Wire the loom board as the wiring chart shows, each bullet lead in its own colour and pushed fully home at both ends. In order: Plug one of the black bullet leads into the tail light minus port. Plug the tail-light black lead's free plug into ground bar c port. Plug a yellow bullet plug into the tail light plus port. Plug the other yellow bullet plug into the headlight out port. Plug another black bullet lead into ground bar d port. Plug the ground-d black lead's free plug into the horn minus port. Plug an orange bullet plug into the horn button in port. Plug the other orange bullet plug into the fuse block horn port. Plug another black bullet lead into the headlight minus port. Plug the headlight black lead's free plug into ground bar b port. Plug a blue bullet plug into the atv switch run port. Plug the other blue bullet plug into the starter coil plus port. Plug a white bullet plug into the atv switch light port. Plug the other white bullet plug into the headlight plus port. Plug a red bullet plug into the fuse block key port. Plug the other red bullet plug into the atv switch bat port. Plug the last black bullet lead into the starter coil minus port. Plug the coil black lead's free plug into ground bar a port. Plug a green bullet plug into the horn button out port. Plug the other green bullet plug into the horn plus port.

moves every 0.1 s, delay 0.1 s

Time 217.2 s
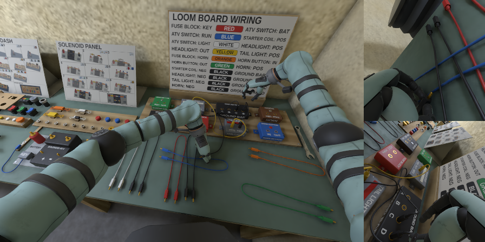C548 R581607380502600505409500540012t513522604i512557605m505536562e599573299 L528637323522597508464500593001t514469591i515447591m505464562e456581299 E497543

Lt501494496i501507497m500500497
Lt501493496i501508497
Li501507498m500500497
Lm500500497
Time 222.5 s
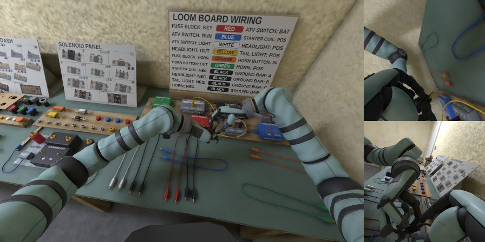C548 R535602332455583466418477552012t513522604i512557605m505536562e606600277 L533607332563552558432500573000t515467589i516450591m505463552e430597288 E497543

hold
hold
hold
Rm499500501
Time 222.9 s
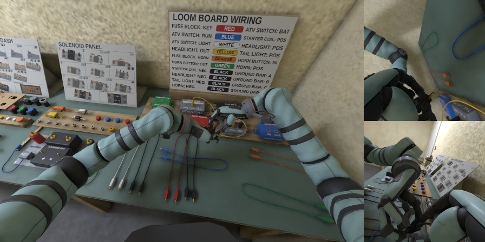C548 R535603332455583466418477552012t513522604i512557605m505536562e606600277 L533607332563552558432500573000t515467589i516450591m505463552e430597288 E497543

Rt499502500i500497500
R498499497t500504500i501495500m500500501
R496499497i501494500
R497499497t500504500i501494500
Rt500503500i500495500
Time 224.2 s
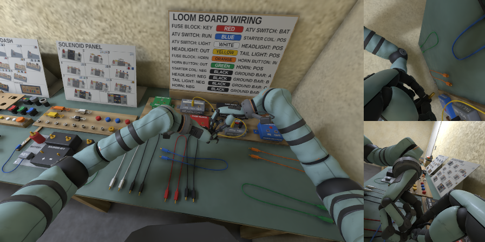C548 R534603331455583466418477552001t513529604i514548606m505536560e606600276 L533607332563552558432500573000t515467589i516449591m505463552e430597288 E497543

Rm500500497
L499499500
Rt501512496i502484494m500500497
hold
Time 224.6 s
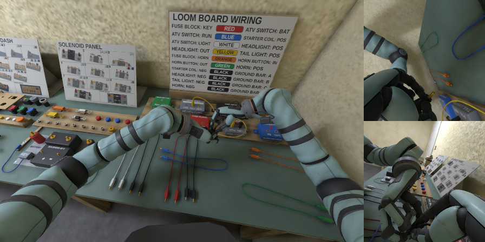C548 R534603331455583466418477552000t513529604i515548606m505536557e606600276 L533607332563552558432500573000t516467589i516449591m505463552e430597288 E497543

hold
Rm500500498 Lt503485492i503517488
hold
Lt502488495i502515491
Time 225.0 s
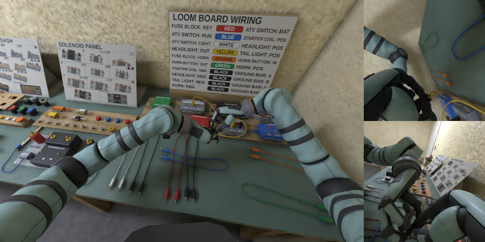C548 R534603331455583466418477552000t513529604i518548607m505536554e606600276 L533607332563552558432500573000t516466588i516449591m505463552e430597288 E497543

Lt501495498i501506497
Rm500501499 Lt500501500i501500500
Li500499500
Lt500503500
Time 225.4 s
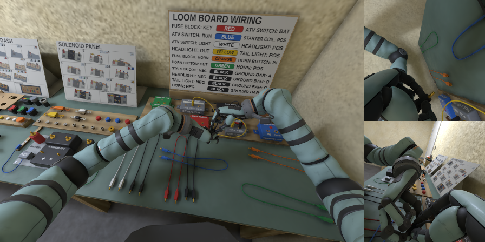C548 R534603331455583466418477552000t513530604i518548606m505537553e606600276 L533608332563552558432500573000t515467588i516447592m505463552e430597288 E497543

Lt500503501i500499499
Lt500506502i500497499m500500501
Lt499508502i499497499m500501505
Li499497499m500501507
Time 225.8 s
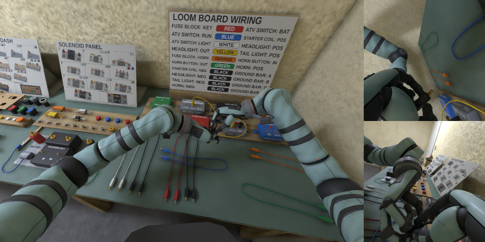C548 R534603331455583466418477552000t511530604i518547606m505537553e606600276 L533608332563552558432500573005t515471589i516444592m505463553e430597288 E497543

R499498499 Lt499505501m500501507
Li499500500m500500506
Lm500499506
Ri498488495 Lt500501500
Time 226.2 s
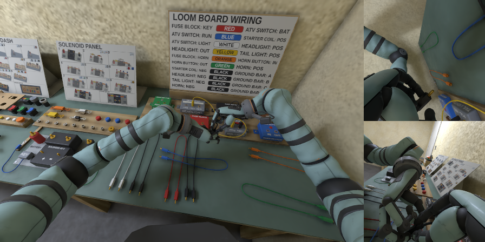C548 R534603331455583466418477552000t510529604i518545606m505537553e606600276 L533607332563552558432500573011t514477590i514442591m506464559e430597288 E497543

Li500501500m499499505
R499497499 L500499499m499499504
R504492502501500498500 L496499495m499499503
R510485506503501496500 L491499489
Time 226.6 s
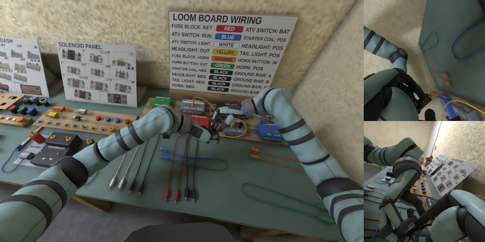C548 R534602331455583466418477552001t510528604i515546606m505537553e606600276 L533607332563552558432500573012t514478590i514443591m505463564e430597288 E497543

R521482512506502493500 L487498482m500500499
R531482518507503490500 L484496475
R537485521507503489500 L485492467
R539489522507503490500e508482506 L488487463m500500499
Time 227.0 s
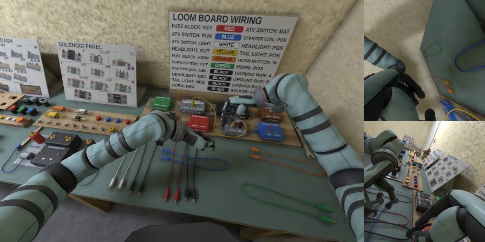C548 R546596338465590475417482553001t510528604i515546606m505537553e611592279 L527607323563552558432500573012t514478590i514443591m505463563e423599285 E497543

R540493523507503491500 L492484461500500500500
R541495523507502491500 L496482462
R542497523507502491500 L499487475
R542499523506502492500 L500495491
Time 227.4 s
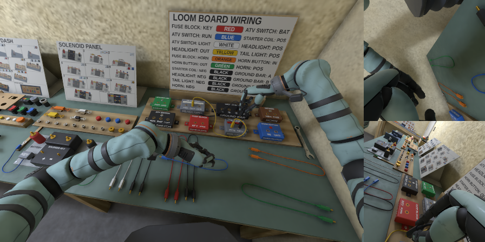C548 R564594350476596486417488554001t510528604i515546606m505537553e614585281 L524601307562552559432500573012t514478590i514443591m505463563e416599282 E497543

R541502524506503492500t503513496
R541504524506503491500
R540506522506503491500e495495509 L499498499
R540507522507502491500
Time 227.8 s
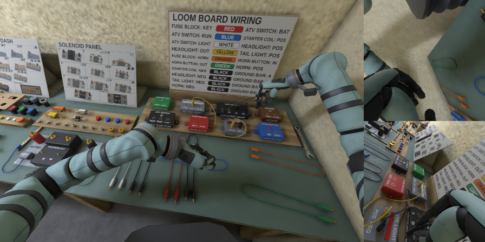C548 R583595360487599494418493557001t509528604i515546606m505537553e615579284 L524600307563552558432500573012t514478590i514443591m505463563e416599281 E497543

R539511522507502490500
R538515521507503490500
R535520519507503491500
R531526517506502492500
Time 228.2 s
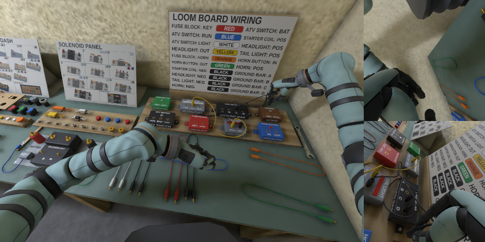C548 R601601371500600504419497559001t509529604i515546606m505537553e613577287 L524600306563552558432500573012t514478590i514443591m505463563e416599282 E497543

R521527512504501495500
R511525506502501497500
R504516502
hold
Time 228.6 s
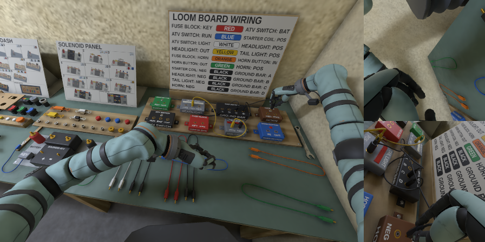C548 R610613375506599509420500560001t509529604i515546606m505537553e609578290 L524600306563552558432500573012t514478590i514443591m505463563e416599281 E497543

hold
Rt502513496
R499498499500501500500
R499498499499507502500
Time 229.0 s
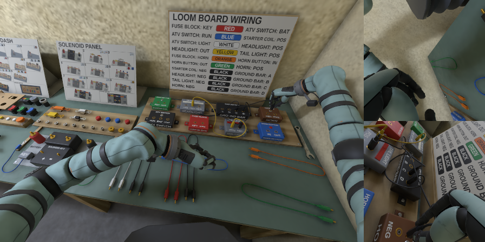C548 R610614376506599509420500561001t508529604i515546606m505537553e609578290 L524600306563552558432500573012t514478590i514443591m505463563e416599282 E497543

R498497499499514503500
R499497499499517504500t507513496i502486494
R499496498499518505500
R499496498499518504500
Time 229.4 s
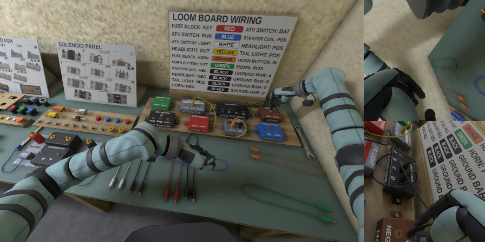C548 R610613376503600506435498576000t507529604i516546606m505537553e611580287 L524600306563552558432500573012t514478590i514443591m505463563e416599282 E497543

R499496499499518504500
R499496499499518504500
R499496499499518504500
R500497499498518505500
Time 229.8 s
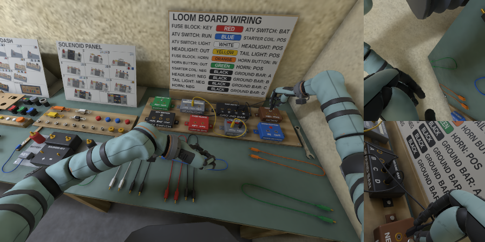C548 R610612376498600504458496591000t508529604i518545606m505537553e613583283 L524600306563552558432500573012t514478590i514443591m505463563e416599282 E497543

R499497499499517505500
R499500499499511502500
R499502499
R499501499500501500500
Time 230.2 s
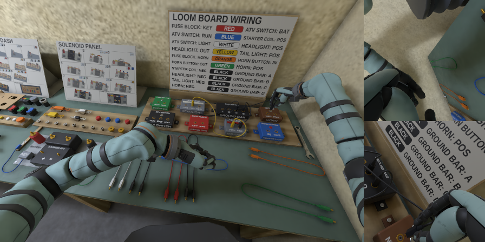C548 R610613376494600502478496597000t508529604i518545606m505537553e615584281 L524600307563552558432500573012t514478590i514443591m505463563e416599282 E497543

hold
hold
R499503499
R499507499
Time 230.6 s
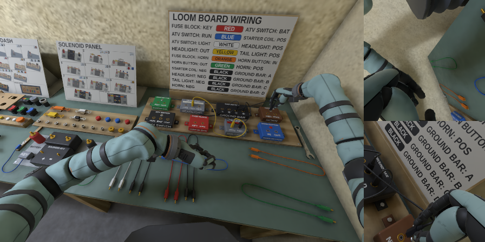C548 R610614376493600502478496598000t508529604i518545606m505537553e615584281 L524600306563552558432500573012t514478590i514443591m505463563e416599282 E497543

R499506499
R499503499
R499503498
R499503498
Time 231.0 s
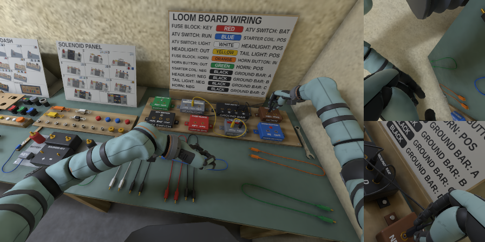C548 R610617376494600502478496598000t508529604i518545606m505537553e614586281 L524600306563552558432500573012t514478590i514443591m505463563e416599282 E497543

R499503499
R499503499
hold
hold
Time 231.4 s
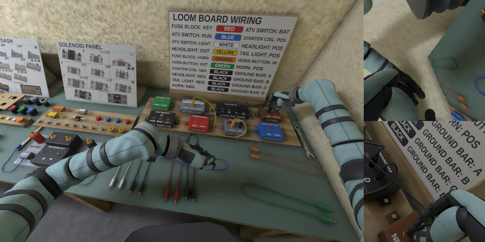C548 R610618376493600503478496598000t508529604i518545606m505537553e614587281 L524600307563552558432500573012t514478590i514443591m505463563e416599282 E497543

hold
R499503499t506516495i499484493
R499505499t506517494i499483492
Rt507518494
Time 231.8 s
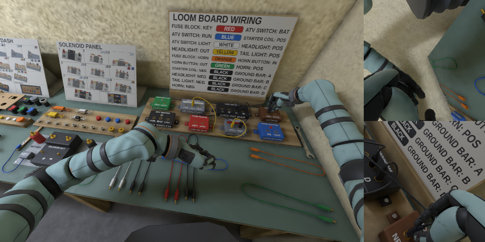C548 R610619376493600503478496598000t507529604i515545606m505537553e614587281 L525600307563552558432500573012t514478590i514443591m505463563e416599282 E497543

Rt507518494i503482492
hold
hold
R501500499t507516495i503484493m500500501
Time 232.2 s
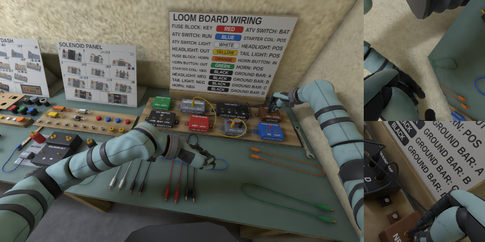C548 R610619376493600503478496598000t507529604i514545606m505537553e614587281 L525600307563552558432500573012t514478590i514443591m505463563e417599282 E497543

R501497499t506508498i501493497m500499504
Rt506499500i500504499m500499508
R500498498500500499500t506496501i499508500m500500506
R499498497500500493500i499508500m500500504
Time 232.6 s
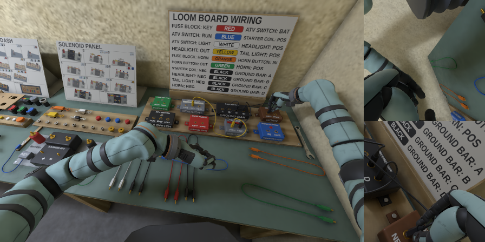C548 R610619376494600502478496598002t509528604i514548605m506536557e614586281 L524600307563552558432500573012t514478590i514443591m505463563e416599282 E497543

R498498498499500489500t504497500i499506500m500500503
R498498499499500492500t501499500i499504500m500500504
Ri499503500m499501504
R499499499500500499500t499500500m499501504
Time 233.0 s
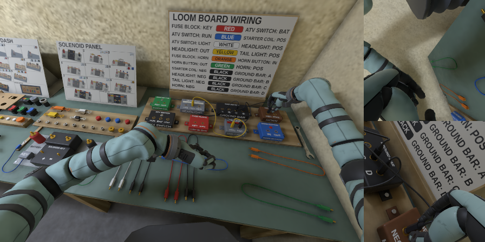C548 R610619376505600501478500598008t514525604i513555605m506536562e614586281 L524600307563552558432500573012t514478590i514443591m505463563e416599282 E497543

hold
hold
R499499499500494500500i500499500m500500502
R498499499500488500500m500500501
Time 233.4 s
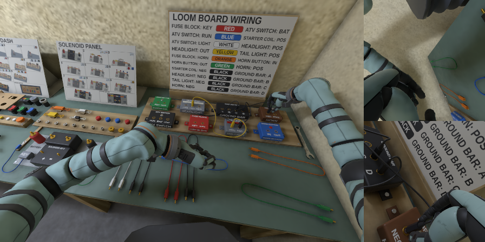C548 R610619376505600502477500597009t513525604i512556605m505537564e614586281 L524600307563552558432500573012t514478590i514443591m505463563e416599282 E497543

R498499500500487500500i500498500
R498499500500487500500
R498499499500492500500i500498500m501500500
Rm501500499
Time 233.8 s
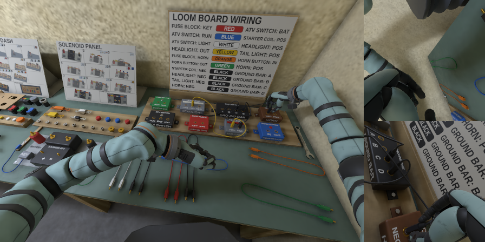C548 R610619376505600503459500591008t513525604i513555605m505537564e613585283 L524600307563552558432500573012t514478590i514443591m505463563e416599282 E497543

hold
Rm500500499
R499499499500499500500t500503500i501497500
R499499499500494500500t500505500i501495500
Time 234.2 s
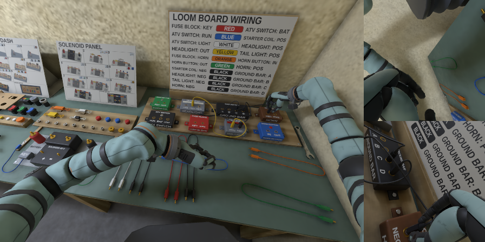C548 R610619376505600503458500591008t513525605i513553605m506537563e613585283 L524600307563552558432500573012t514478590i514443591m505463563e416599282 E497543

R499499499500490500500i501495500
R499499499500493500500t500505500i500499500
Rt500505500
R499498499500499499500t500504499i501494499
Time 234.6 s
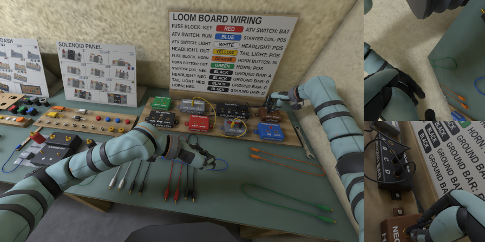C548 R610619376504600503449500586002t513529605i513551606m506536562e612584284 L524600307563552558432500573012t514478590i514443591m505463563e416599282 E497543

Rt500508497i501489497m500500498
R499499499500500500500t501513495i502484495m500500497
hold
Rm500500497
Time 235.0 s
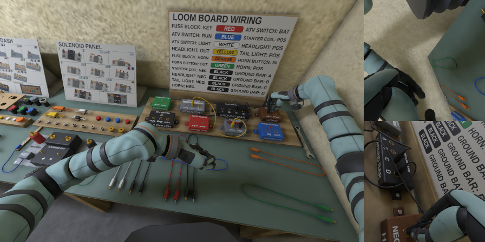C548 R610619376504600503449500586000t513530605i513549606m506537560e612584284 L524600307563552558432500573012t514478590i514443591m505463563e416599282 E497543

hold
Rm500500497
hold
Rt501516494i503483493m500500497
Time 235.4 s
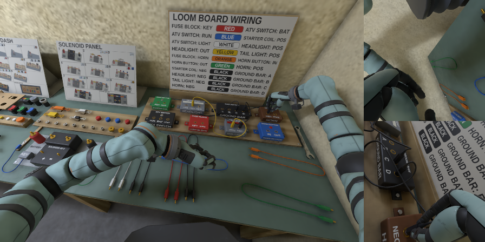C548 R610619376504600503449500586000t513530605i513549606m506537557e612584284 L524600307563552558432500573012t514478590i514443591m505463563e416599282 E497543

R500503498t502526488i505474487
R500507497t504531484i507469482m500500498
R501510497m500500498
R501512498
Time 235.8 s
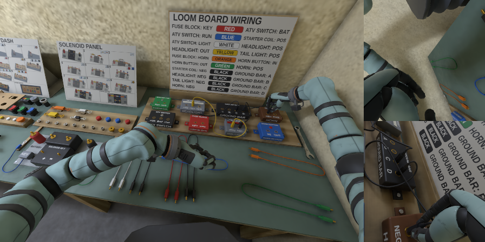C548 R610620376504600504449499586000t513531604i513548606m506537555e612584285 L525600307563552558432500573012t514478590i514443591m505463563e417599282 E497543

Rm500501498
hold
R501502499
R500496499
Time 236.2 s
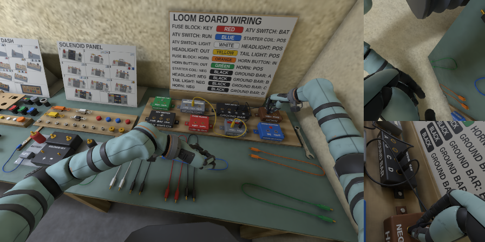C548 R610621376504600503449499586000t513531604i513548606m506538553e612585285 L525600307563552558432500573012t514478590i514443591m505463563e417599282 E497543

R500495499
hold
R499495498
hold
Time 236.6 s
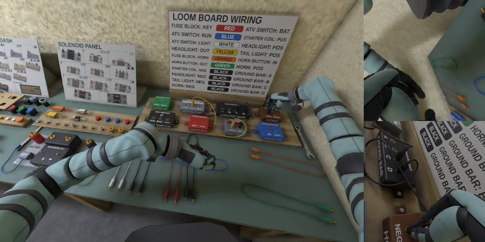C548 R610621375504600503449500586000t513531604i513548606m506538553e612584283 L524600306563552558432500573012t514478590i514443591m505463563e416599281 E497543

hold
hold
L500497498494496501500t500498500i500501500
L502495497487491502500t500494498i501505498m500500498
L504495497485490502500t500498499i500502499m500500499
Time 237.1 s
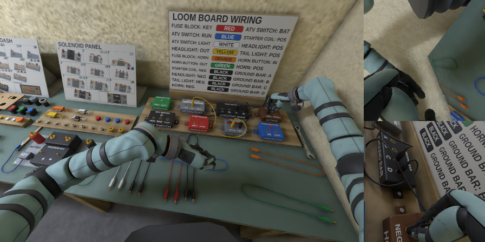C548 R610621375504600503449500586000t513531604i513548606m506538553e612584283 L524600306561554558430502572012t514478590i514443591m505463563e416598282 E497543

L505497496485490502500t500501500i500500501e512501505
L506498495485490502500m500500501e514502504
L507499495485490502500t500502501i500499501
L509501494485490502500
